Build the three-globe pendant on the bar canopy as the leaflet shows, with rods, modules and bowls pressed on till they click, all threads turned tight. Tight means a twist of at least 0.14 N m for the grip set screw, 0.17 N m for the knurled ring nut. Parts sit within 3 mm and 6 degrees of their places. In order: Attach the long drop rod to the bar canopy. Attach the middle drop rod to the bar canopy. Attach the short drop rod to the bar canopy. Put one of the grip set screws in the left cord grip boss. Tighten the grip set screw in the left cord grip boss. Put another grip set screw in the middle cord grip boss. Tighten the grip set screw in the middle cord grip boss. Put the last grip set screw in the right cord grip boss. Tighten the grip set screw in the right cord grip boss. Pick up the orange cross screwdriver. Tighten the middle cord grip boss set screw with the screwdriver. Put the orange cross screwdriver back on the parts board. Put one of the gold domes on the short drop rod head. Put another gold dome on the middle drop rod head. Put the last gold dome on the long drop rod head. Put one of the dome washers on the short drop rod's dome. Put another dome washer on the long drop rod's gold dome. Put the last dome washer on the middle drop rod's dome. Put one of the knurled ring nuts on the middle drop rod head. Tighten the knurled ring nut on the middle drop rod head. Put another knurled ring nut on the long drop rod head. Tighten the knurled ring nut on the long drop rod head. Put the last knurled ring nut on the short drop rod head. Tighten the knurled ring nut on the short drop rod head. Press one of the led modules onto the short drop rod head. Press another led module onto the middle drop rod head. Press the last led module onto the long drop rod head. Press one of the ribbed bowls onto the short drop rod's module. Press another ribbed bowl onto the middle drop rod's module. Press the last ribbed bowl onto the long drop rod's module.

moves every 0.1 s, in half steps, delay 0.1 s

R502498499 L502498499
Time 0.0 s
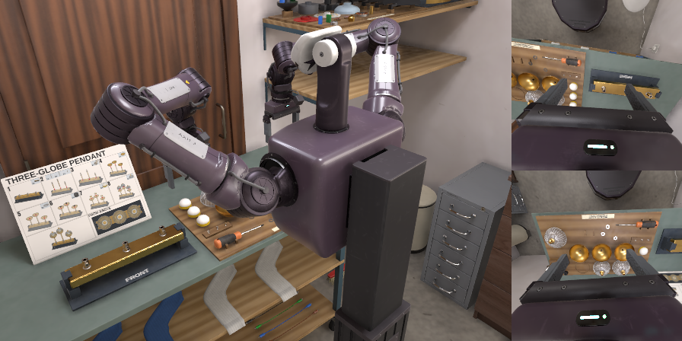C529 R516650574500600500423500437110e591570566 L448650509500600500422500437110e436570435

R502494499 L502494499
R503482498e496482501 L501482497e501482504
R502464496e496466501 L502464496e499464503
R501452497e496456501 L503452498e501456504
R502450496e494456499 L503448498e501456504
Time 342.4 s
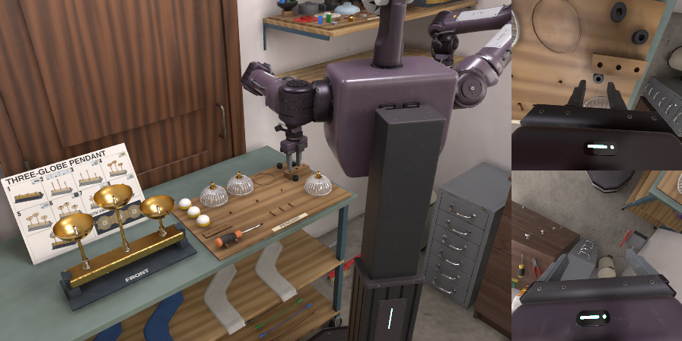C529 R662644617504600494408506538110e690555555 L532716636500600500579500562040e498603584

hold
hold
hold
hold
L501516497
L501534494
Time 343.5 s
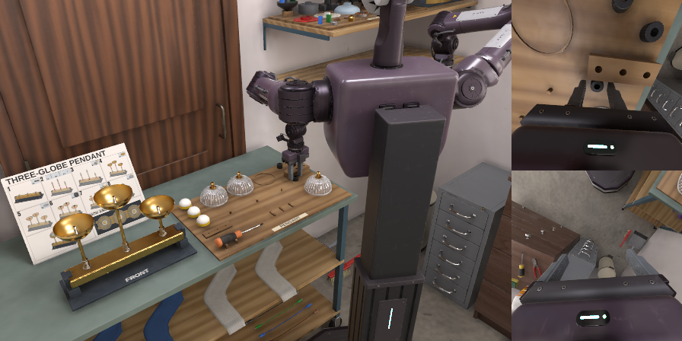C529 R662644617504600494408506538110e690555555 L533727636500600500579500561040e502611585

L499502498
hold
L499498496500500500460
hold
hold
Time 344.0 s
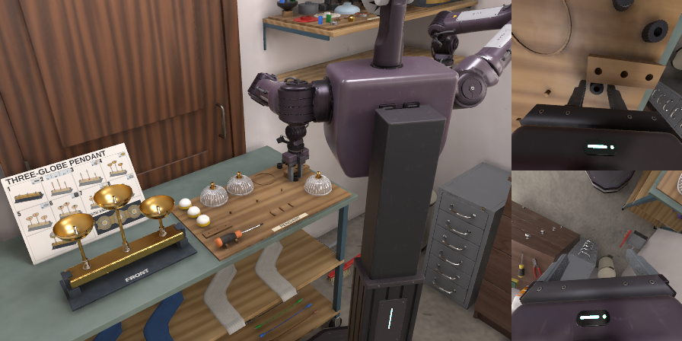C529 R662644617504600494408506538110e690555555 L533728636500600500579500561040e503612585

hold
hold
hold
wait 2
L498476497
L496452498
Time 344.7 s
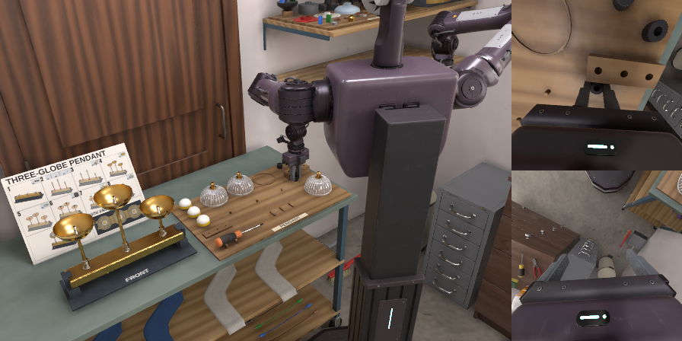C529 R662644617504600494408506538110e690555555 L533728636500600500579500561023e503612585

L494426499500496500500
L492410495500490500500
L483400497500474500500
L473400496500458500500
L468400495499446498500
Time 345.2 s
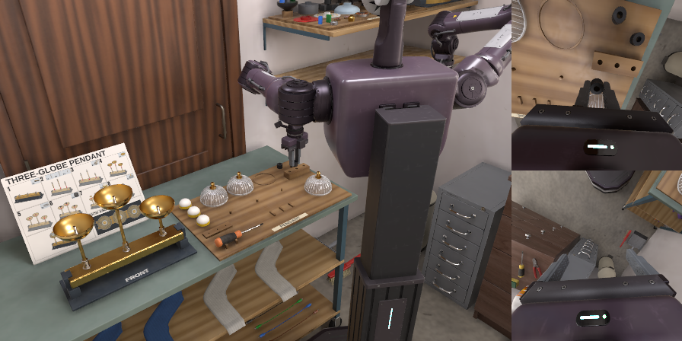C529 R662644617504600494408506538110e690555555 L530705636500600501569500572023e491597582

L462402494497438499500
L460402493498432501500e470458479
L458404494500428500500e477448479
L456404495500426500500e483440478
L456404495500424500500e492432477
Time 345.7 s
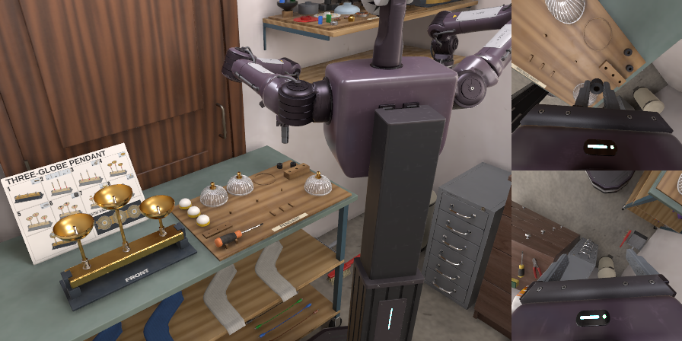C529 R662644617504600494408506538110e690556555 L521680635500600501520499598023e482587576

L455406493500422500500e498430475
L455412493500422500500e500436474
L465430494499436498500e502456482
L473450496499456498500e505476492
L485474495498478501500e504492499
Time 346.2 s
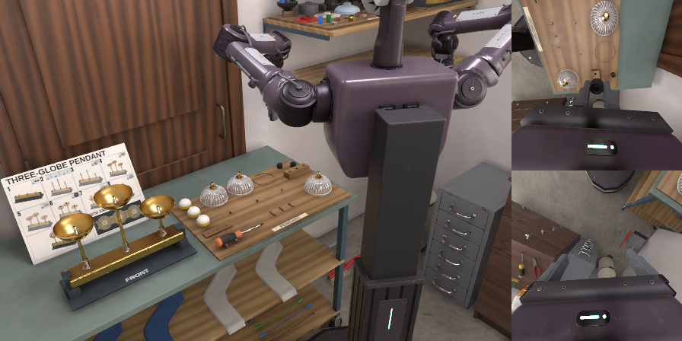C529 R662644617504600494408506538110e690556555 L510656634500600501451500587023e479569567

hold
L499500498500498500500
hold
hold
hold
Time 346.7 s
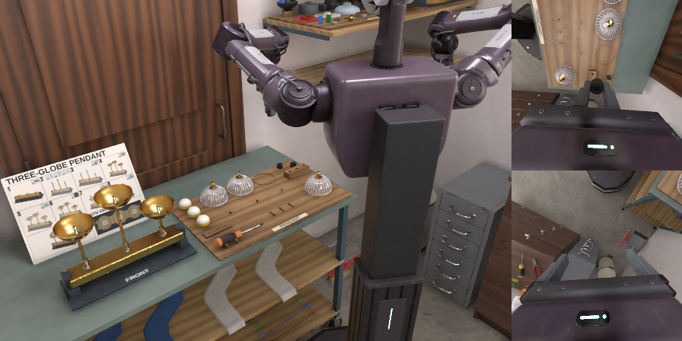C529 R662644617504600494408506538110e690556555 L508653634500600500442500582023e479568566

B498506507
B496516521
B492527535
B489536548
B486544558
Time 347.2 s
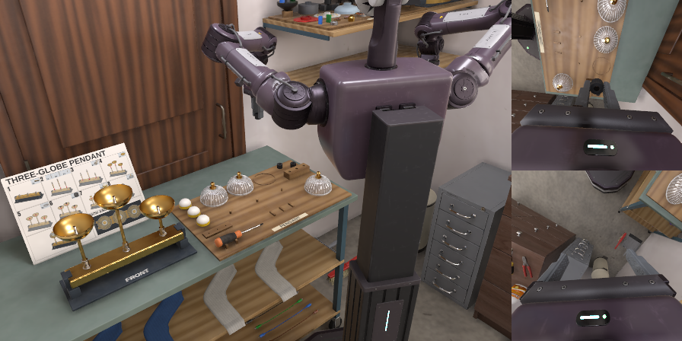C529 R646645620504600494405505531110e680555559 L491653625499600499436500577023e469568557

B484549565
B483552569
B483553570
B483551569
B484547563
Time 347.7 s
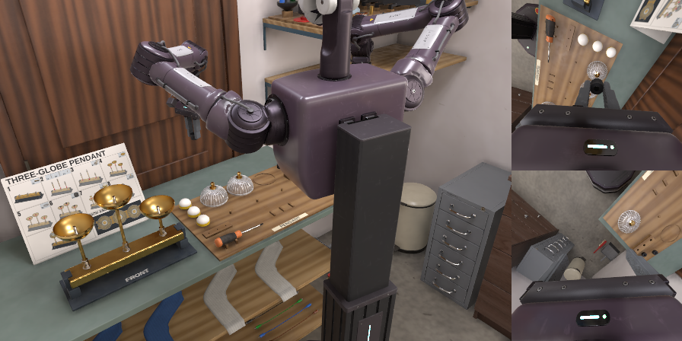C529 R585644618506600495400506505110e638556568 L435653583500600500418500558023e433568514

B487541555
B490533544
B493523532
B496513518
B499507509
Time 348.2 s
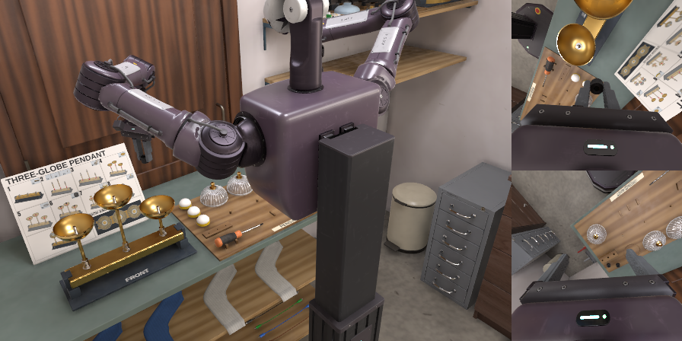C529 R546644607507600497401507487110e602556568 L405653546501600500409500542023e414568474

B501513517
B502526534
L487502487502500499500 B502537547
B502539549
B502533541
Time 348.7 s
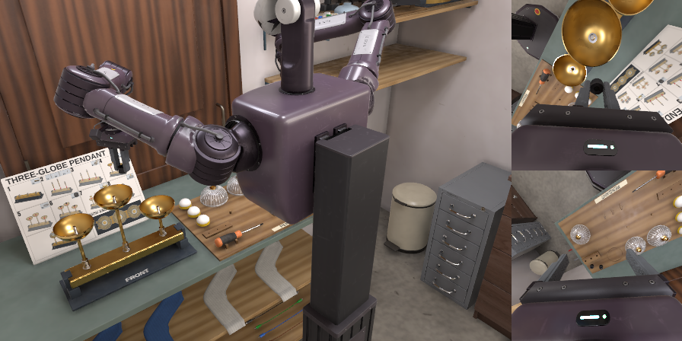C529 R522645603506600497403506477110e584555569 L388653526499600499405500532023e405568457

B501520524
hold
L531488522
hold
hold
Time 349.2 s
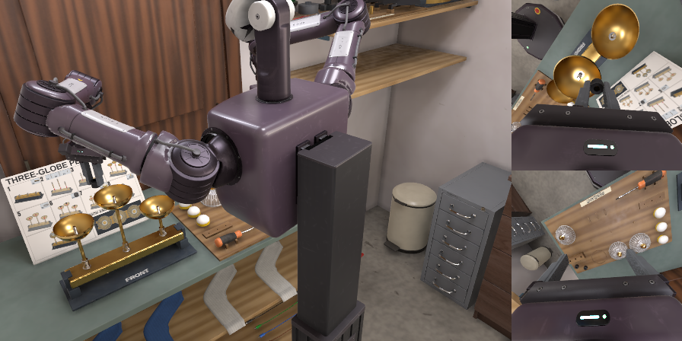C529 R509645598506600497405505471110e569556567 L380652513499600500404499527023e399568442

hold
hold
hold
hold
hold
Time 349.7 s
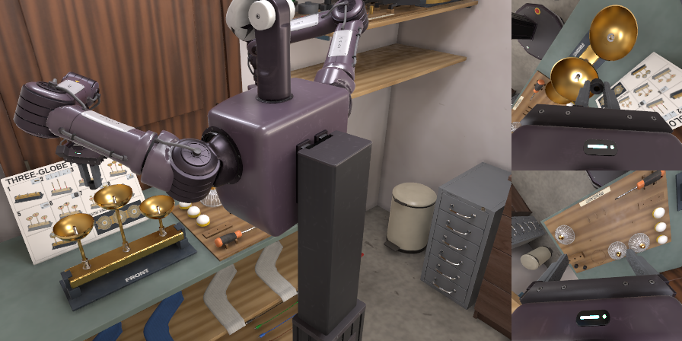C529 R506644596507600498405506470110e568556567 L377653511500600500404500526023e399568442

hold
L493500490500472500500e501498502
L476504475500444500500e500498493
L468506466502428499500e494508487
L468508461502418499500e489518483
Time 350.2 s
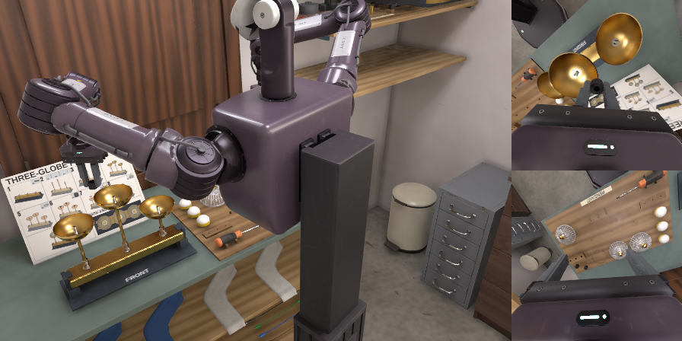C529 R507644597507600498405506471110e568556567 L374653509500600500400500490023e398568439

L470510462500414500500e489522483
L473512465498414501500e492516488
L472516468498414501500e496508491
L471522466501414502500e493514490
L472534468501422502500e490526488
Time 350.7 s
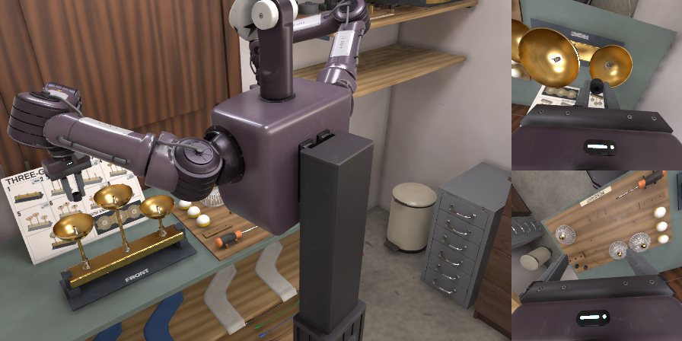C529 R507644597507600498405506471110e568556567 L366657500500600499434500425023e396571434

L477544472500434500500e488532493
L486540483500462500500
L496532493501488502500
L502516499501498502500
hold
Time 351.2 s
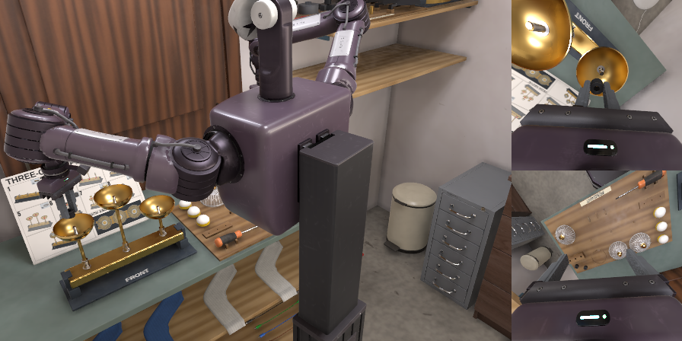C529 R507644597507600498405506471110e568555567 L362668496500600500469500405023e394578431

hold
hold
hold
hold
hold
hold
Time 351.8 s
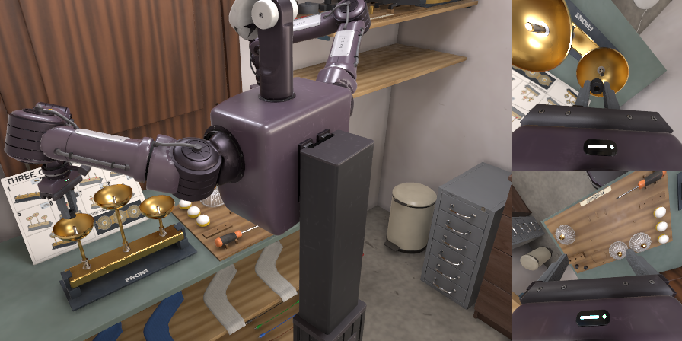C529 R507644597507600498405506471110e568555567 L362668496499600500469500405023e394578431

hold
L508510487
L512522478
L510524479
L507520488
L504518495
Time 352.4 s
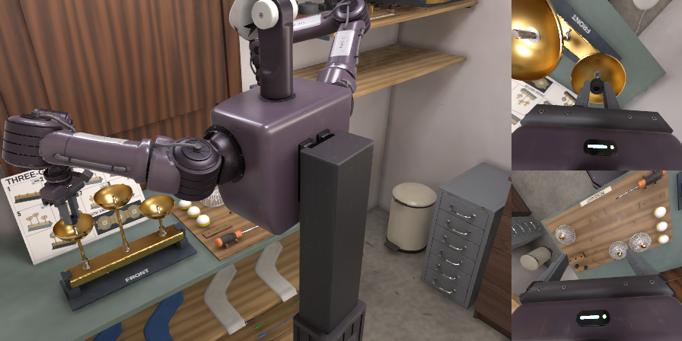C529 R507644597507600498405506471110e568555567 L364671493499600500468500405023e393580428

L502516499
L502510499
hold
hold
hold
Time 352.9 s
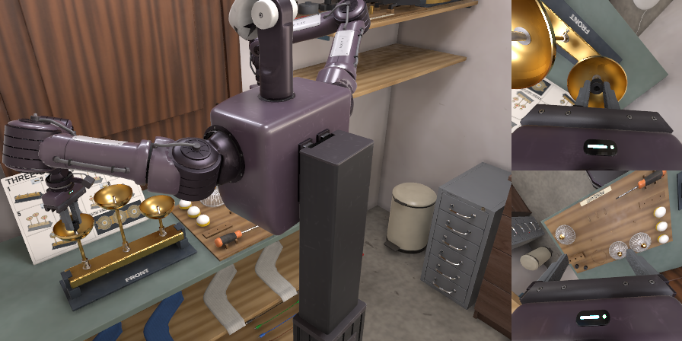C529 R507644597507600498405506471110e568555567 L364675493499600500468500405023e393582428

hold
L502510499
L502522499
L501524497
L501516497500506500500
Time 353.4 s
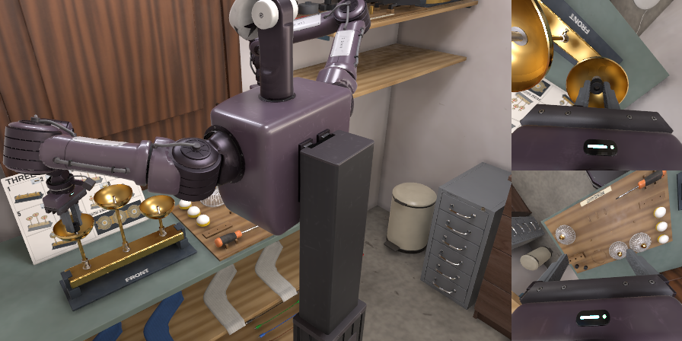C529 R507644597507600498405506471110e568555567 L364678493499600500469500405023e393583428

L502508499500536500500
L503502498500572500500
L502502499500596500500
L502502499500608500500e500502507
L502502499500612500500
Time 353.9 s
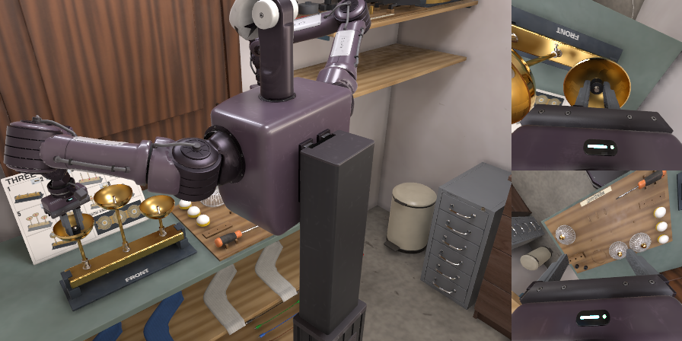C529 R507644597507600498405506471110e568555567 L364680493500600500421500438023e393583429

L502502499500614500500e499506503
L503502498500614500500
L502502499502614499500e498508501
L502502499502614499500
L503502498501612502500e499504506
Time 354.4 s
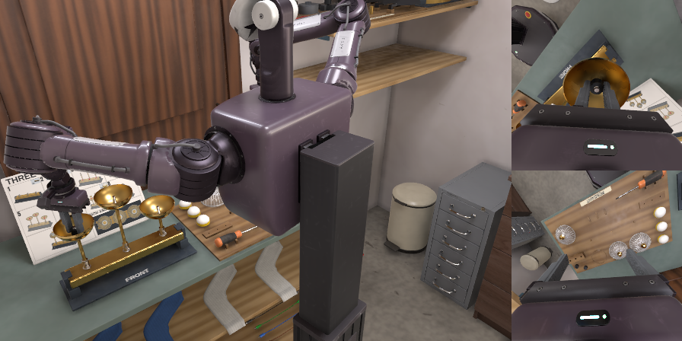C529 R507644597507600498405506471110e568555567 L364680493500600501409500541023e393583429

L503502498501614502500
L502502499500614500500e500502507
L502502499500614500500
L503502498502612499500e499504506
L503502498502612499500
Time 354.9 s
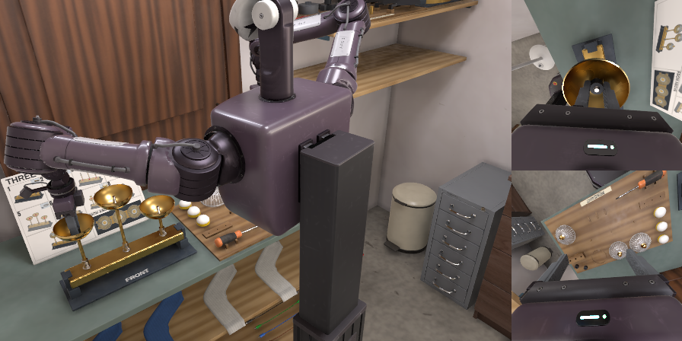C529 R507644597507600498405506471110e568556567 L364680493500600500483500599023e393582429

L503502498502614499500e500502507
L503502498500614500500
L503502498500612500500e499504510
L503502498502612499500
L503502498502612499500e499506506
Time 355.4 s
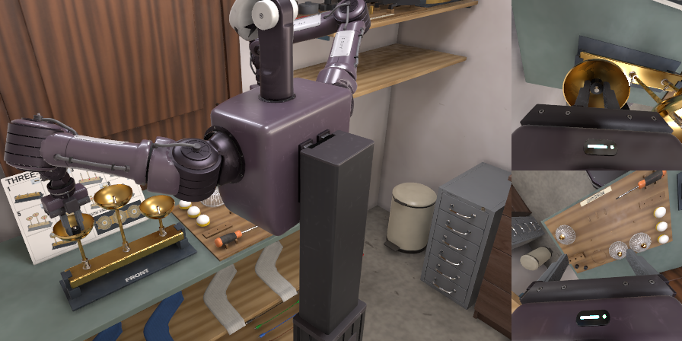C529 R507644597507600498405506471110e568556567 L364680493500600500579500561023e393582430

L503502498500614500500
L503502498499614498500e499504510
L503502498499612498500
L503502498500610500500e500500507
L503502498500602500500e499506506
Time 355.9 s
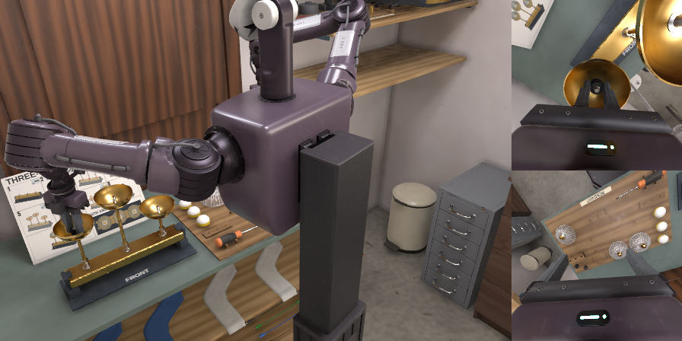C529 R507644597507600498405506471110e568555567 L364680493500600499586500450023e393582430

L503502498499584498510
L503502498499548498500
L503502498500516500500
hold
hold
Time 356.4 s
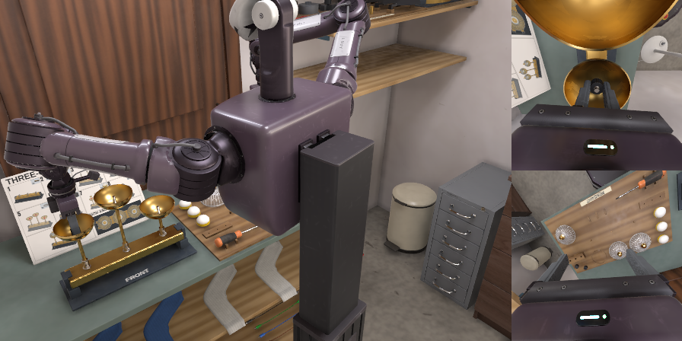C529 R507644597507600498405506471110e568556567 L364680493499600500551500414023e393581430

L501500497
L501498497500494500500
L502496496500464500500
L502496496500432500500
L502498499500410500500
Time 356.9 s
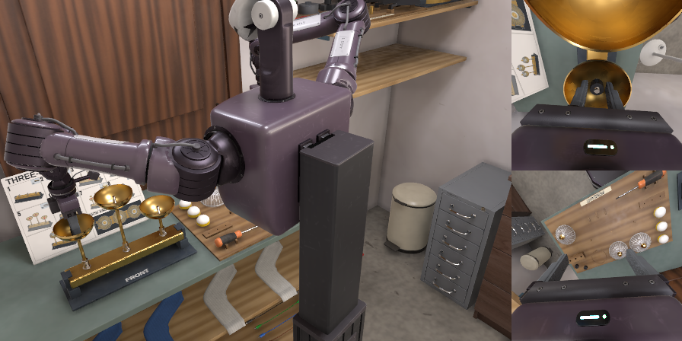C529 R507644597507600498405506471110e568556567 L364680493500600499561500421033e393582430

L502498499500398500500
L502498499500394500500
L501498497500392500500
L502498496500392500500
L503500498500394500500e498512501
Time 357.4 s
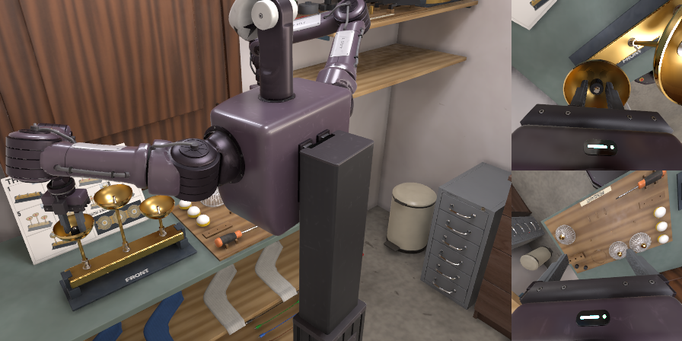C529 R507644597507600498405506471110e568556567 L364680493501600499600499504033e392587428

L502500499500394500500e500498507
L502498499501394502500
L502498499498394501500e501498504
L503500498500394500500
L502496499500394500500e499504503
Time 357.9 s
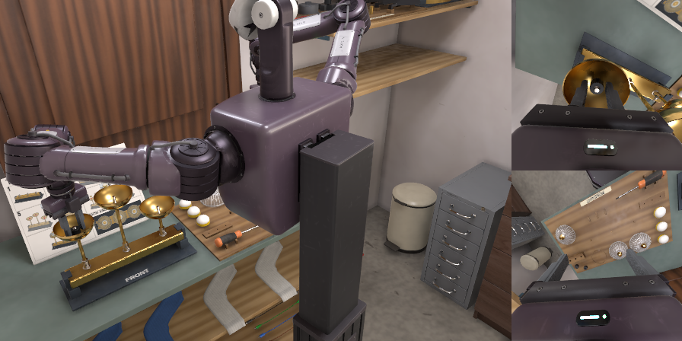C529 R507644597507600498405506471110e568556567 L364680492501600500548499588033e392588427

L502500496500392500500e500498507
L502498499500392500500
L502498499500394500500e500500507
L501500497500394500500e501492509
L502498499500394500500
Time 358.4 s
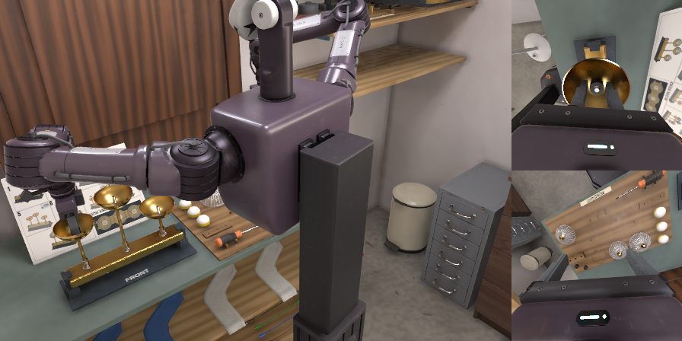C529 R507644597507600498405506471110e568555567 L364680493500600501449499586033e392589427

L502498499500392500500e499504510
L501500497500392500500
L502498499500394500500e500496512
L502498496499394498500
L502496499500394500500e499504510
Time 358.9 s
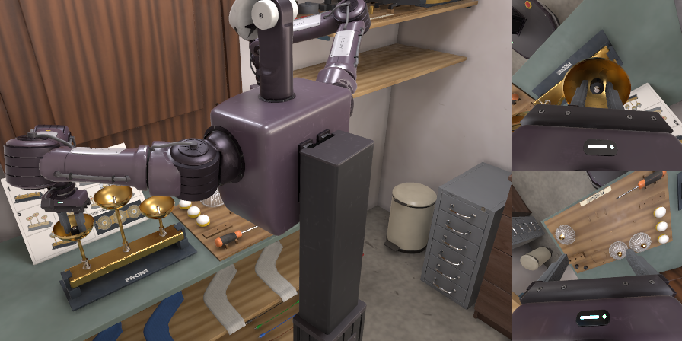C529 R507644597507600498405506471110e568556567 L364680493500600501400500500033e392589427

L502500496500392500500e500498507
L501498497500394500500
L502498499500396500500e499508506
L502500496500406500500
L502498499500422500500
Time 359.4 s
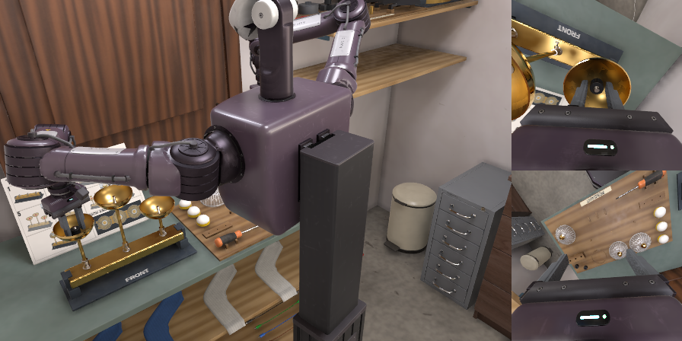C529 R507644597507600498405506471110e568555567 L364680493499600500456500410033e392590427

L503500498500454500500
L502500499500484500500
hold
hold
L503498498500502500467
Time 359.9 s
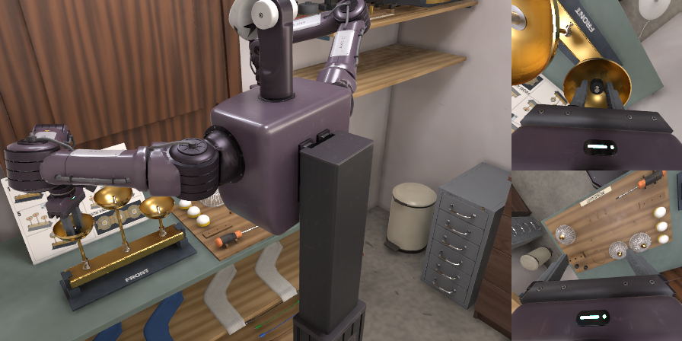C529 R507644597507600498405506471110e568555567 L364680493500600500484500401033e392591427

hold
hold
L501498497
hold
hold
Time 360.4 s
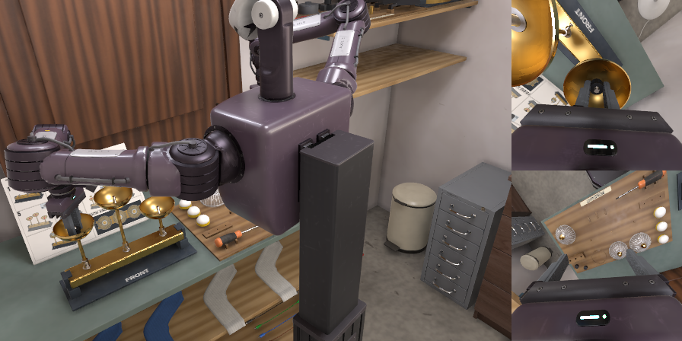C529 R507644597507600498405506471110e568555567 L364680493500600500483500401022e392591427

L502498499501506502500
L502498499501536502500
L502498499500570500500e502486513
L502498499500592500500
L502498499501602502500
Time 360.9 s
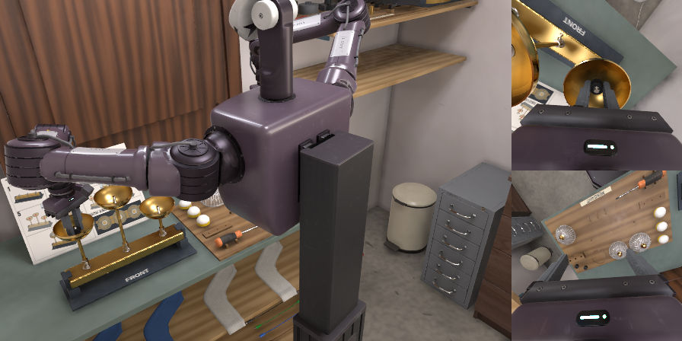C529 R507644597507600498405506471110e568556567 L364680492500600500440500420022e392589427

L502498499500606500500e502484511
L502498499500606500500
L502498499502606499500
L502498499502608499500e502486511
L503498501500608500500
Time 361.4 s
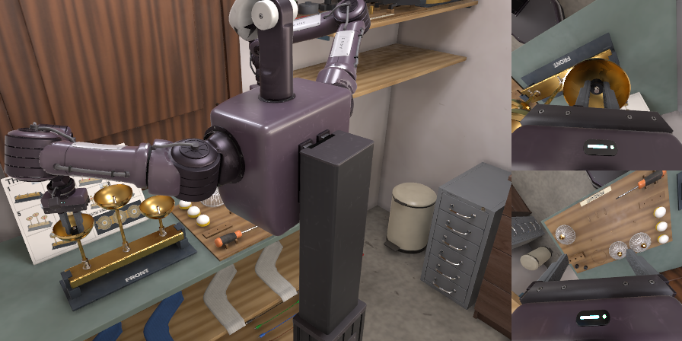C529 R507644597507600498405506471110e568556567 L364680492500600500400500499022e392586428

L503498501502606499500
L502498499502606499500
L504498499502606499500e500498507
L504498499500608500500e499506506
L503498498502608499500
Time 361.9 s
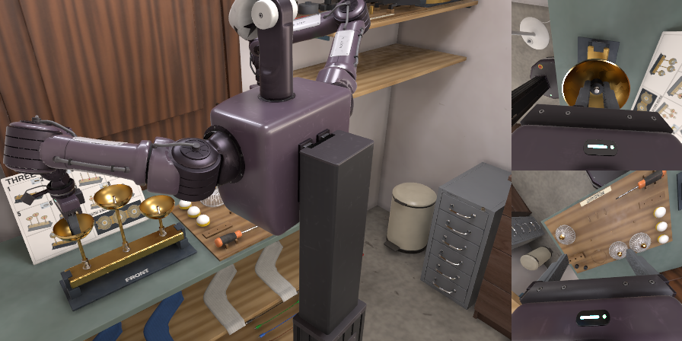C529 R507644597507600498405506471110e568555567 L364680493500600500457500590022e393583429

L503498498502606499500e500502507
L504498499500606500500
L503498498500608500500e499504510
L503498498500608500500
L503498498499606498500e498508508
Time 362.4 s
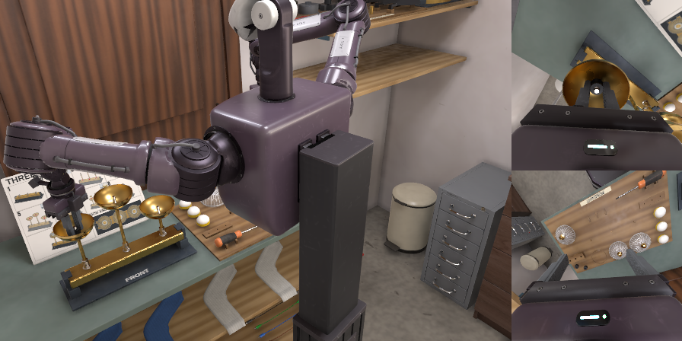C529 R507644597507600498405506471110e568556567 L364680493500600500547500588022e393583429

L503498498499606498500
L503498498502606499500
L503498498500608500500e500498512
L503498498500608500500e499506510
L502498496499606498500
